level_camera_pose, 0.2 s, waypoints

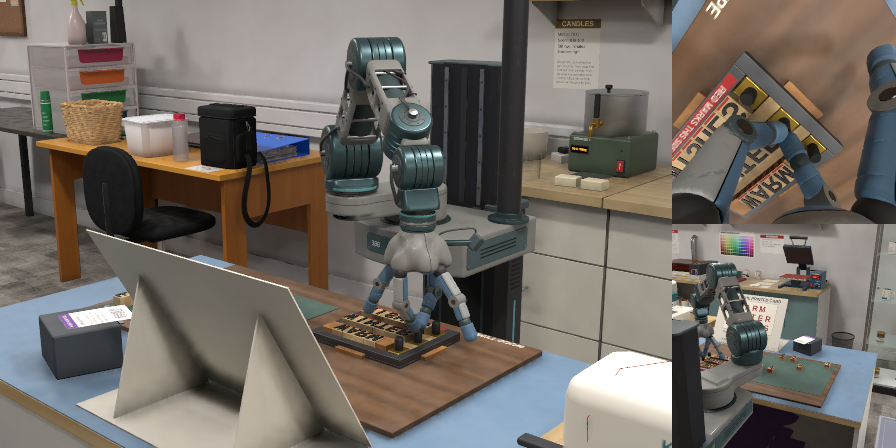R 131 521 1425, 1 100 -1, -68 0 -73, 0, tips 0 -8 157, 106 0 151, 0 6 157, -105 0 152. Base. Camera 585, 0 24 97, 100 1 0
R533630606501600499432500427000t500500500i500500500m500500500r500500500 B500500500

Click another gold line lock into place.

R533632607501600499432500427000t500505497i505500497m500491496r495500498
